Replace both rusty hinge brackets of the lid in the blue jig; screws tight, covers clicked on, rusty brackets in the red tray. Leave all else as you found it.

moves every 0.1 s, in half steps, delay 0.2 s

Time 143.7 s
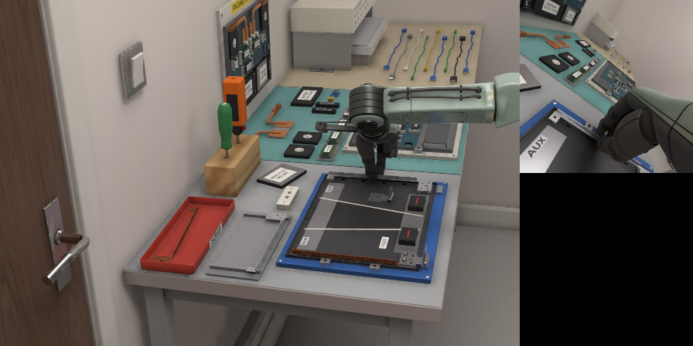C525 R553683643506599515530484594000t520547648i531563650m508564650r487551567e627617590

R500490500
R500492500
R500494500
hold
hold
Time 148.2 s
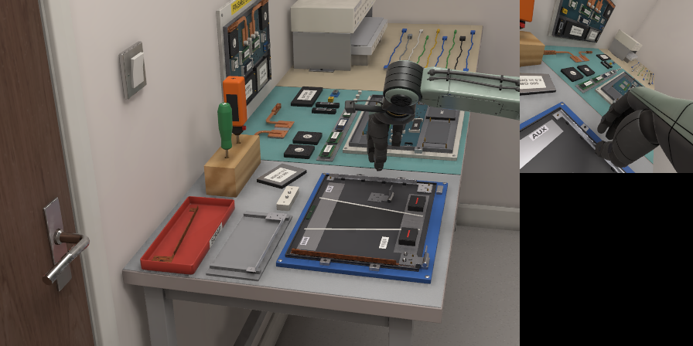C525 R555674641492599507499493600013t519540649i531572650m508572650r487549579e650621587

R509500494494468511500
R509500493494466511500
R509500493492466511500
R509500493492468511500
R509500493494468511500
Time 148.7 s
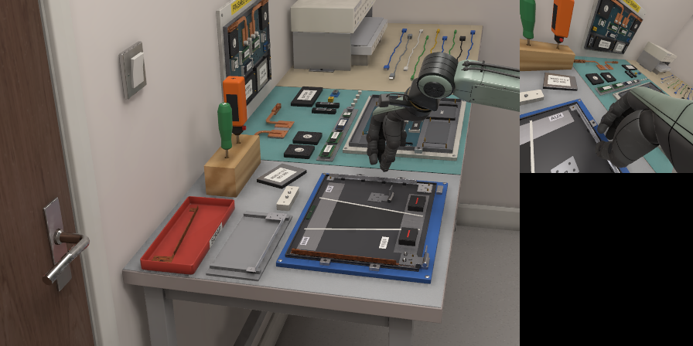C525 R557674638482598495468498595013t519540649i531572650m508572650r487549579e663621582

R509502494494466511500
R507502495492466511500
R507500495492466511500
R507500493494466511500
R507502493493468509500
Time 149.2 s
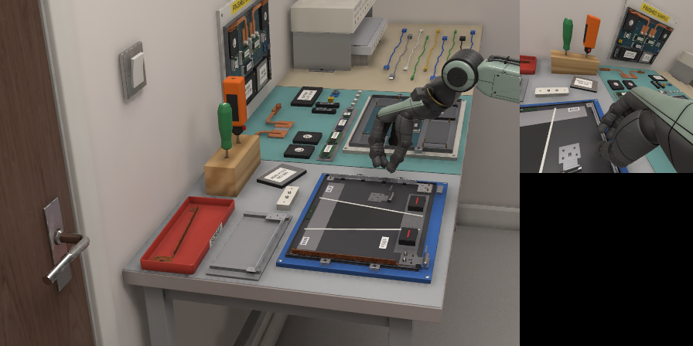C525 R559674636475595481440500580013t519540649i531572650m508572650r487549579e667620577

R507502493491468509500
R507500493492466511500
R507500495492466511500
R505502495491466509500
R503502495493466509500
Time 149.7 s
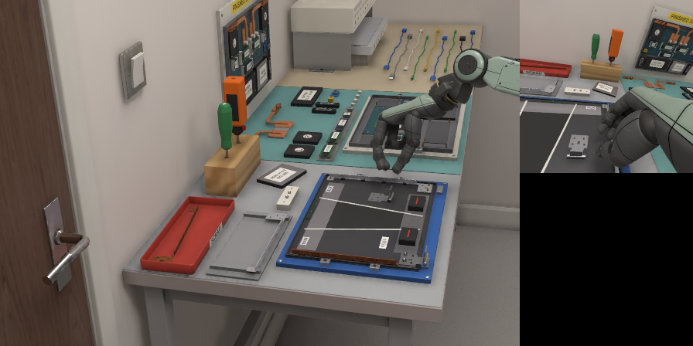C525 R561674633474591467418497557013t519540649i531572650m508572650r487549579e662621578

R503504495493470509500
R504510497495480507500
R504514497
R501510496
hold
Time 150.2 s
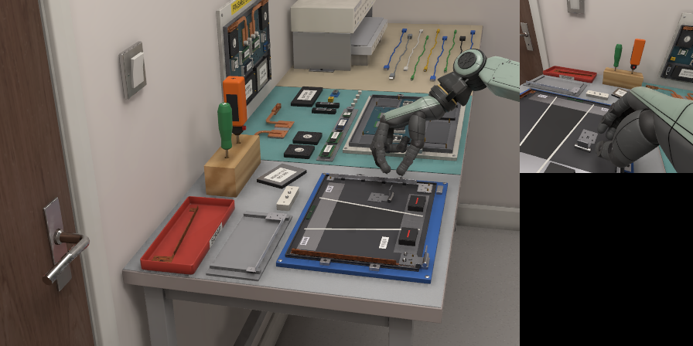C525 R562676632477587456407493535013t519540649i531572650m508572650r487549579e657621583

hold
hold
R499504492
R497508480500502500500
R493512469500506500500
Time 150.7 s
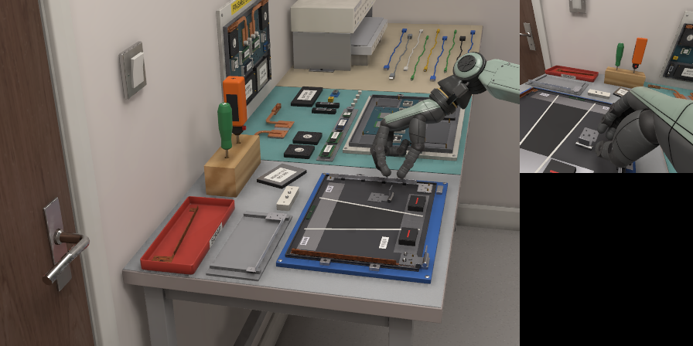C525 R562677631477587456407493535013t519540649i531572650m508572650r487549579e658621582

R490512465500506500500
R491512469500506500500
R492514477
R496516486
R499514494
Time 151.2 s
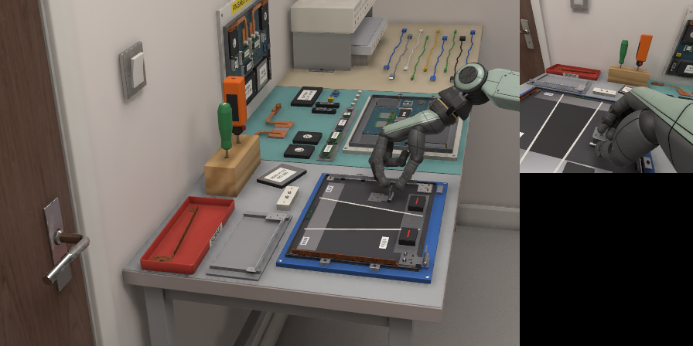C525 R560680623475587457408493540013t519540649i531572650m508572650r487549579e662621578

R500508498
hold
hold
Rt500501500i500498500m500498500
Rt500505500i500495500m500495500
Rm500495500
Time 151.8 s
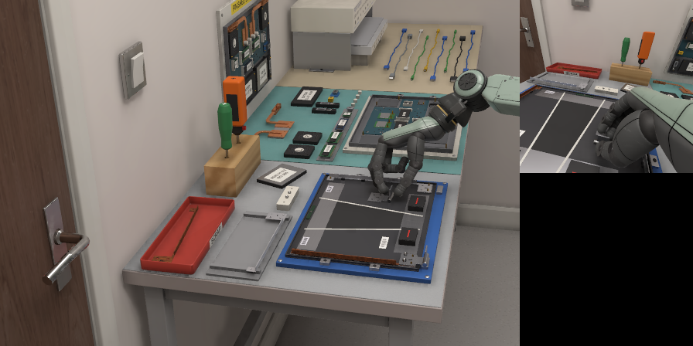C525 R559682622475587457408493540012t519540649i531572650m508572650r487549579e662621578

Rt500505500i500495500m500495500
Rt500504500i500495500m500495500
Rt500504500i500495500m500495500
Rt500501500i500497500m500499500
Rt500504499i499499499m500499499
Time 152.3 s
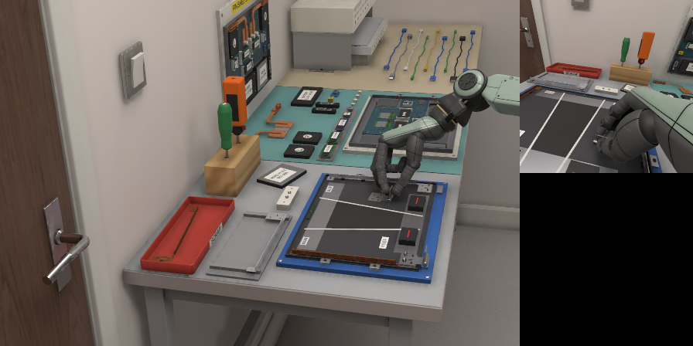C525 R559682622475587457408493540000t519546649i531565650m508565650r487549579e662621578

Rt501508497i499497498m499497498r500500496
R500496500
R500492500t501508498i500496499m499495498
R500488500r500500497
R504484499t501508498r500500497
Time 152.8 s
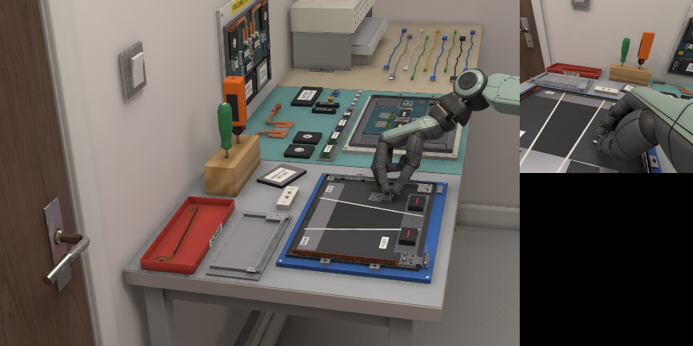C525 R559682622475587457408493540000t519547648i531564650m508564650r487549576e662621578

R513484506m500496498r500500497
R524486512500498500500i499496498r500501497
R537492518500496500500
R546498523500496500500r500501497
R548500525500496500500
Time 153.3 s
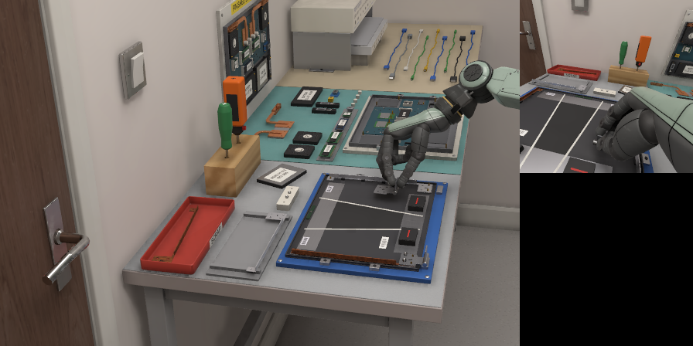C525 R565678624476587457408493538000t519547649i531564650m508564650r487550571e663620576

R544502521500496500500r500501497
R533502515500496500500
R522502511
R509500507500498498500
hold
